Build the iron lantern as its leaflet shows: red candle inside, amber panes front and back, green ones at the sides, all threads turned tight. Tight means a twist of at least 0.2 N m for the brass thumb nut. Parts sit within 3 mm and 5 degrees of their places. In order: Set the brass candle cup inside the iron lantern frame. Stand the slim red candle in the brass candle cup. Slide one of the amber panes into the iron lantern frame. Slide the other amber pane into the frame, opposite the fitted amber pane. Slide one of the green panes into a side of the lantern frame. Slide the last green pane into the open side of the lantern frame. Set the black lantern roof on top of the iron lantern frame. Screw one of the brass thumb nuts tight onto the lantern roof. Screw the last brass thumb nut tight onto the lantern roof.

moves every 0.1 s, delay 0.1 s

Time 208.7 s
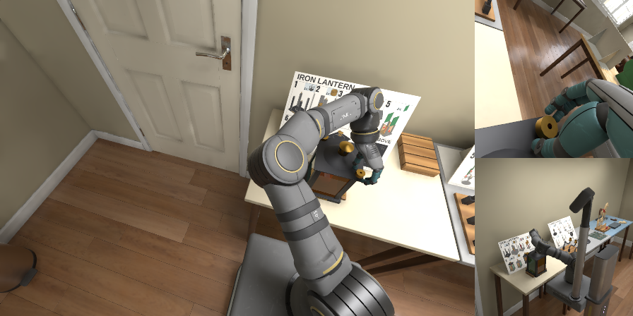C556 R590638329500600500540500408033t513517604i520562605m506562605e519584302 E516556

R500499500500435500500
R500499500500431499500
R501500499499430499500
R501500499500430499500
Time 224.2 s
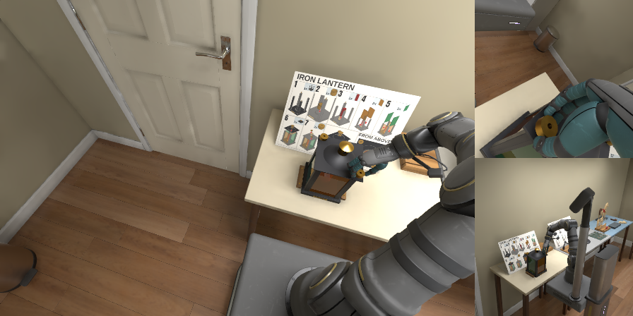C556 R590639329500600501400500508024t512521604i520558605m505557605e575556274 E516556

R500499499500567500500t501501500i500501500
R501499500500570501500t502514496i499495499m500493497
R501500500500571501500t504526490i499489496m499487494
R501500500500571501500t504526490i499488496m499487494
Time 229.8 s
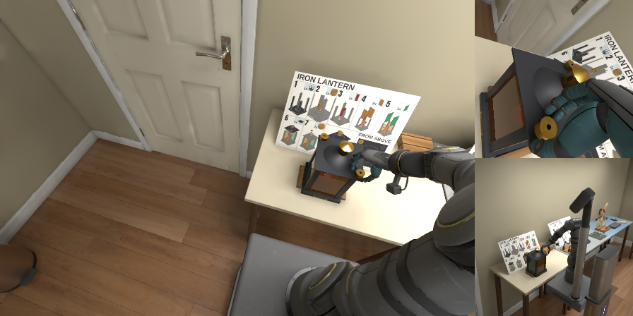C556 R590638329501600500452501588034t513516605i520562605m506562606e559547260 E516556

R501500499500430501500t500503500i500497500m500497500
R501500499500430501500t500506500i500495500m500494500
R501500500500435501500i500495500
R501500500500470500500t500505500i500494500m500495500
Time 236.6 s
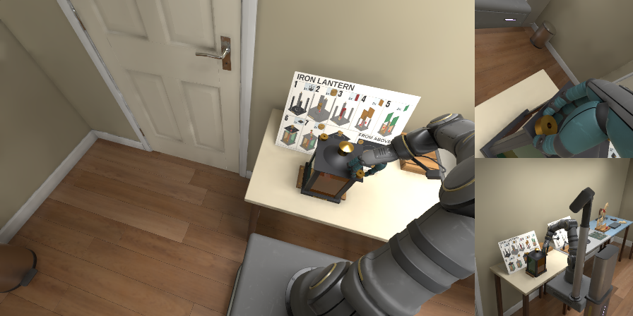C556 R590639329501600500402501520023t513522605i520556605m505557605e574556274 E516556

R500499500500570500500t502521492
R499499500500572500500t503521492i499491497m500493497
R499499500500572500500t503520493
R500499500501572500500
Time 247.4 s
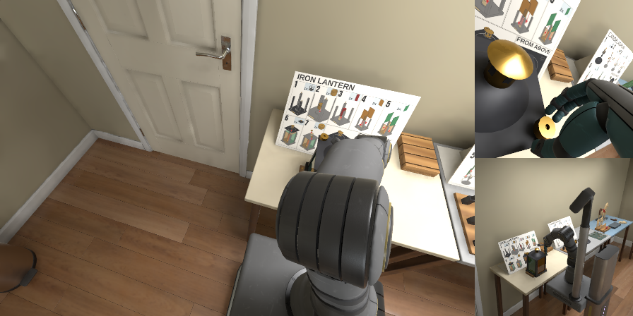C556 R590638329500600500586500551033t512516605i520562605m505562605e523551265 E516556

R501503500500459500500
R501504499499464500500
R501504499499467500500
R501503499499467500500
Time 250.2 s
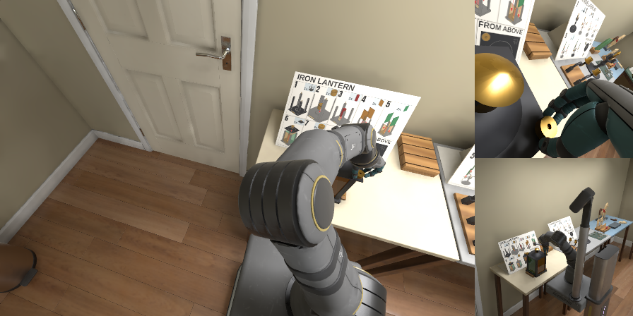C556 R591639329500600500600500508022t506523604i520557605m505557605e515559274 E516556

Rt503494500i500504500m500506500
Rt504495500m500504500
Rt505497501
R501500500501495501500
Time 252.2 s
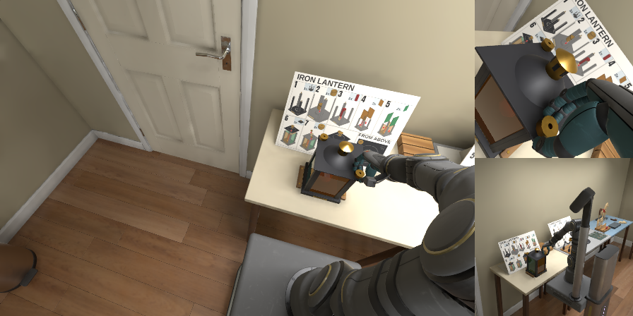C556 R590639329499600499499501600024t513520605i520557606m505557606e552545256 E516556

Rt500504500m500499499
Rt500503499i499497499m500497498
R501500500500506500500t501515495i498491497m499491496
R501500500499524500500t502521493i498488496m499488496
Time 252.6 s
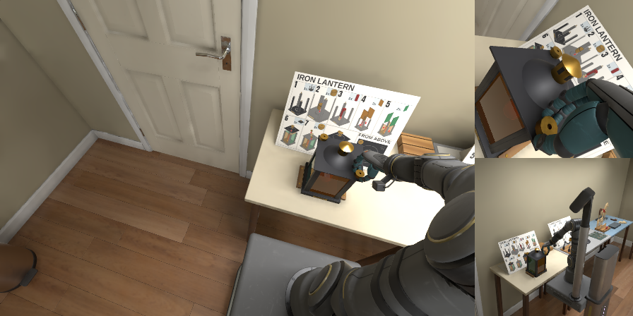C556 R590639329499600500488500599021t513522604i520555606m505556605e554546257 E516556

R500500500499540500500t501517494i498490496m500490496
R500500500499546500500t501517495i498489497
R501499500500542499500t503518494i498490497m500490496e479499491
R502499500501537499500t506519493i498489496m499487495
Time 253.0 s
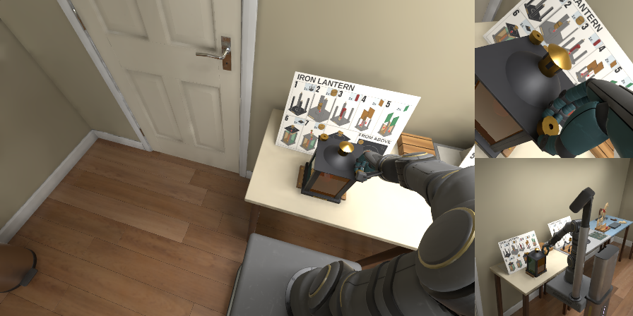C556 R590639329499600498527502596018t508525604i520553605m506556605e550545254 E516556

R503499500501534499500t509520493m499486495
R502498501501535500500
R503498500501539500500t512519494i498491497
R503499500500543500500t513517495i498493498m498488495
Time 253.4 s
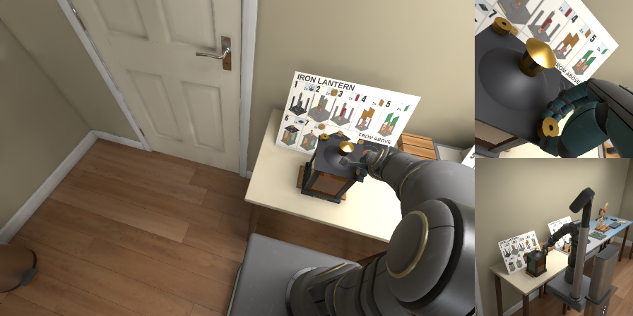C556 R590639329499600500562501579017t506525603i521551605m507556606e543545254 E516556

R503499499500548499500t514516496i498494498m498489496e440520537
R503500499499556499500t511514496i498495498m498490496
R502502499499560500500t506510498i498496499m499494498
R501503499499552500500t499503499i500499499m500499499
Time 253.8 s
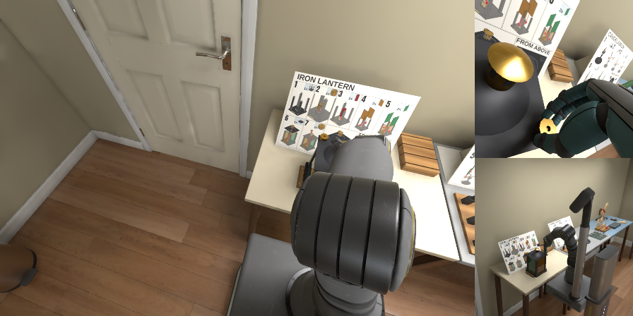C556 R591638329500600501593500536018t514523604i521552605m505555606e526550264 E516556

R501503498500537500500t496500499i500501500m501501500
R501502498500520500500t496499499i501501500m501502500
Rt498499500i500502500m501502500
Rt499498500i500502500m500503500
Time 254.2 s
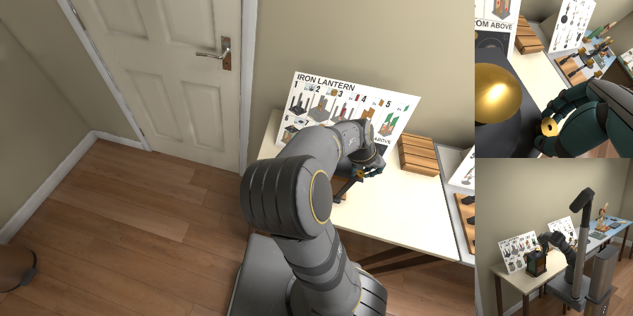C556 R591639329500600500600500496022t511521604i521554605m506557606e515559276 E516556

Rt499495500i500507500m500506500
Rt501495500i500509500
Rt501497500i499506500
hold
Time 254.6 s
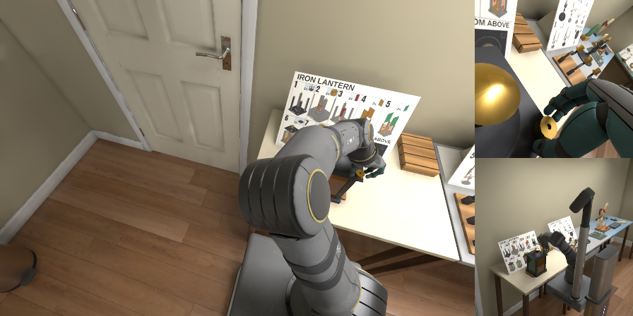C556 R591639329500600500600500495033t511517604i521561605m506562606e515560276 E516556

R501500500500498500500t501500500
R500500500500492500500
R500500500500482500500
R501499500500467500500
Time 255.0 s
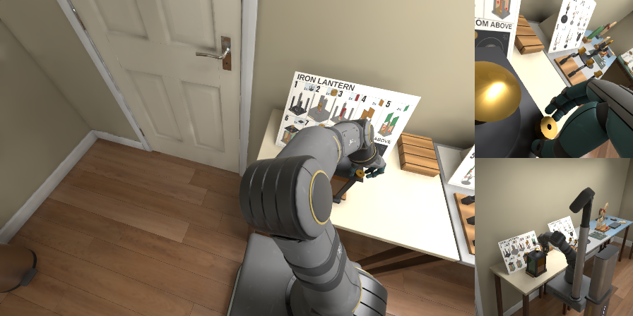C556 R591639329500600500600500497034t512516604i520562605m506563606e515559276 E516556

R502499500500453500500
R501499500500445500500
R500500500500443500500
R500502500500451500500
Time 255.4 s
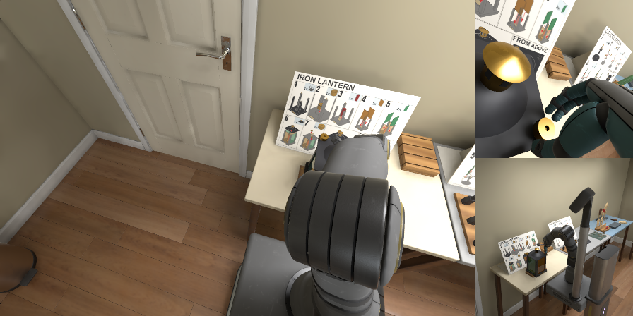C556 R591638329500600501588500548034t512516604i520562605m506563606e524551265 E516556

R500504499499460500500e550489474
R501505499499467500500e537495484
R501503499499469500500
R502502499499468500500
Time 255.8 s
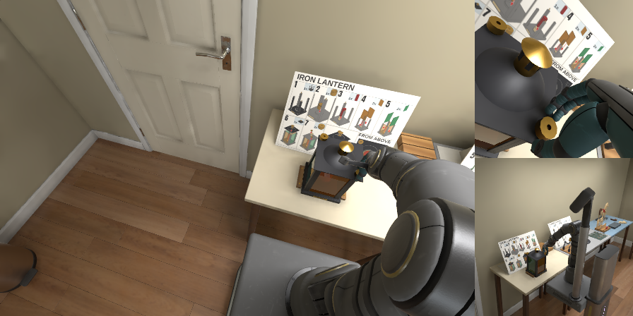C556 R590639329499600500557500582034t512516604i520562605m506563606e542545254 E516556

R502500500500467499500
R502499501500466499500m499499499
R502498502501467499500t500504500i500495500m499494499
R501499502501470500500i500491500m500495500
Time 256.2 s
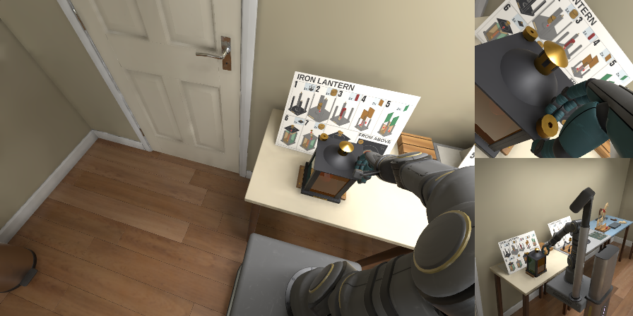C556 R590639329500600499524501597034t512516604i520562605m506562605e549545253 E516556

R501499502501477500500t500504500i500496500m500496500
Rt500504500i500496500m500496500
Ri500497500m500496500
Rt500499500i500499500m500499500
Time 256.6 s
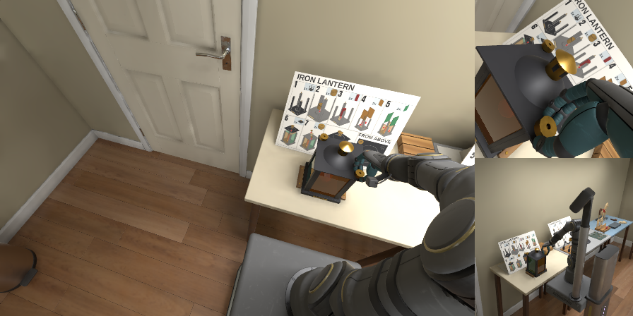C556 R591639329500600500500500600023t513521604i520556605m505556605e552545256 E516556

R501500500500508500500t501512497i499495499m500495498
R501500500500521500500t503525491i498489496m499490495
R500500499499533500500t504532486i497485494m499486493
R500500500500538500500t504528488m499488495
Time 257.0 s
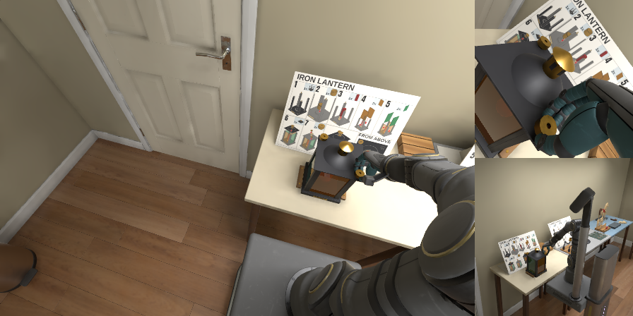C556 R591639329499600499512501599018t512524604i520554605m505554604e551545255 E516556

R501499500500537500500t504528489i498485495m500486495
R501499501501534499500t506526490m500486495e479500501
R502498501501532499500t508523491i498488496m500486494
R502499501501532500500t510520493i497491497m499489495
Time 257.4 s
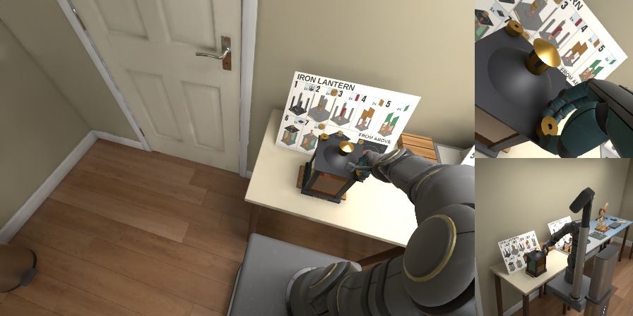C556 R590639329500600499550501587016t506525603i522552605m506555605e546545253 E516556

R502498500501536500500t512514496i497494498m499492497e456508522
R502499500500544500500t513511498i497496499m498493498
R502500500500552500500t513510498i498496499m499494498
R500502500499561500500t512509498i498496499
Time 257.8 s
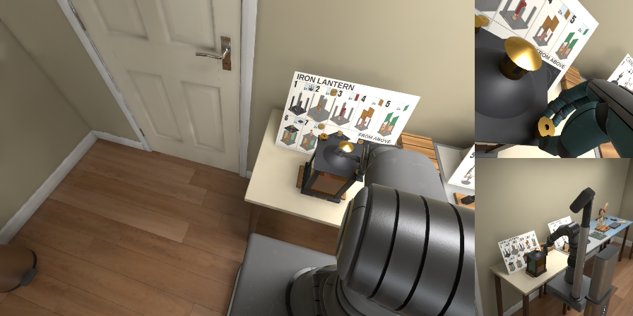C556 R591638329500600501580500560018t508523604i520554605m505553605e533547259 E516556

R500503500500566501500t507508498i499497499m500497499
R499503501500556500500t501503500i500499500m500499500
R499503502500541500500t499500500i501500500m500501501
R499502501500523501500t498500500i500501500m500502500
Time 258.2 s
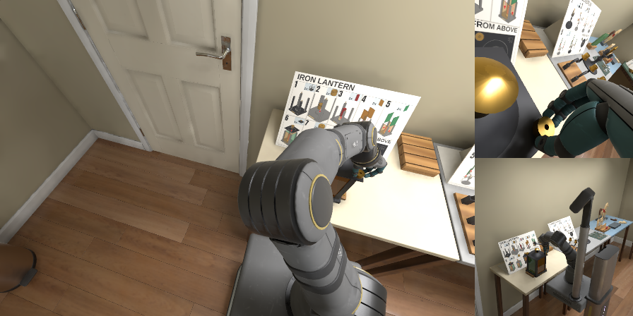C556 R591638329500600500600500498020t510522604i520554605m505553605e515559274 E516556

R499501501500511501500t499499500i500502500m500502500
R500500501t500498500i500503500m500503500
Rt501495500i500505500m500505500
Rt502495500i500506500m500507500
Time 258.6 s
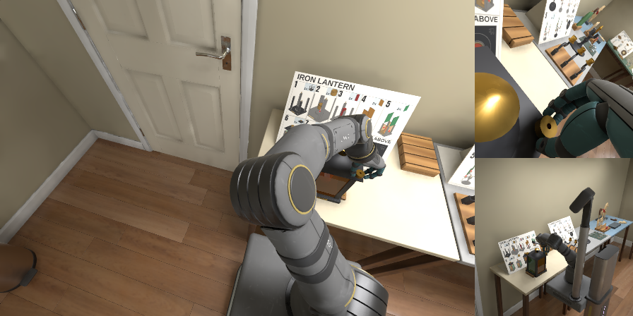C556 R591639329500600500599500483024t509520604i520557605m505557605e512563279 E516556

Rt503497500m500505500
hold
R501495500t502500500
R501485500
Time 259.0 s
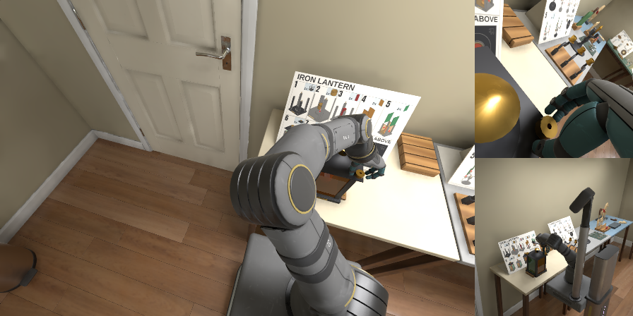C556 R591639329500600500599500483034t511516604i520562605m505562605e512564279 E516556

R501471499t501496500i500504500m500504500
R501455498t501490500i500509500m500509500
R501444493t501487500i500512500m500512500
R502441485t500490500
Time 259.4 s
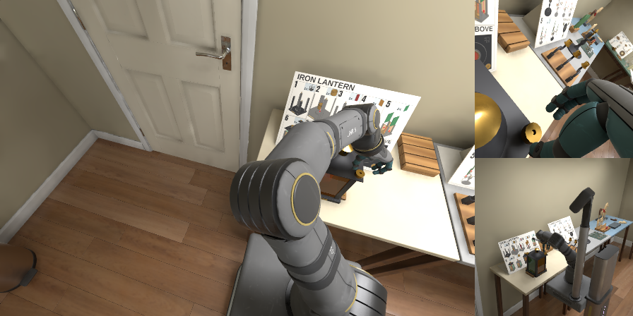C556 R591629328500600500599501484045t513511605i520568606m505568605e512562276 E516556

R504449475m500505500
R505467463
R505487458
R505503460
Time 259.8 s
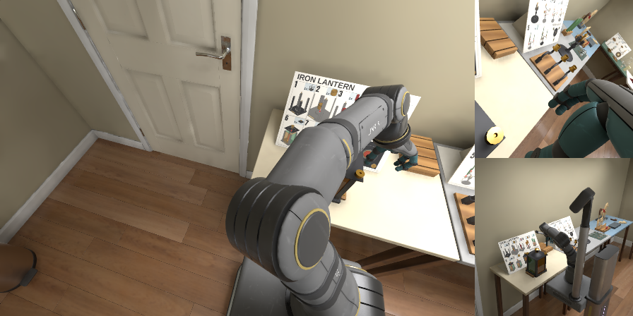C556 R592614320500600501599501484060t512503604i520575605m505575605e511558267 E516556

R504510469
R503510481
hold
hold
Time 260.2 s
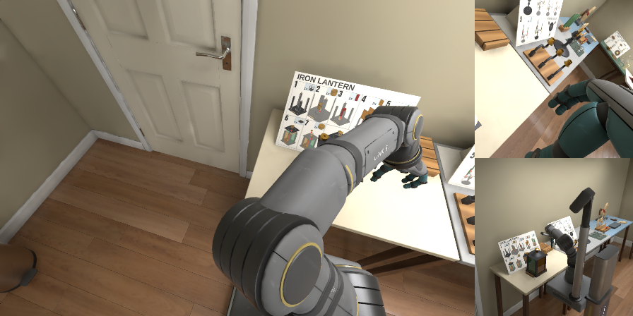C556 R592616310499600500599501484060t512503604i520575605m505575605e508559261 E516556

hold
hold
hold
hold
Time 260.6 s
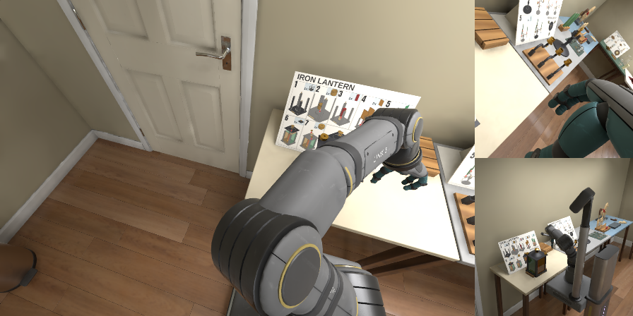C556 R593616310500600500599500484060t512503604i520575605m505575605e508559260 E516556

hold
hold
hold
hold
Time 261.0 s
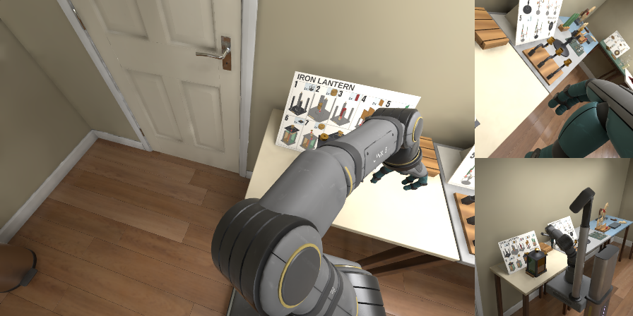C556 R593616310500600500599500483060t512503604i520575605m505575605e508559261 E516556

done
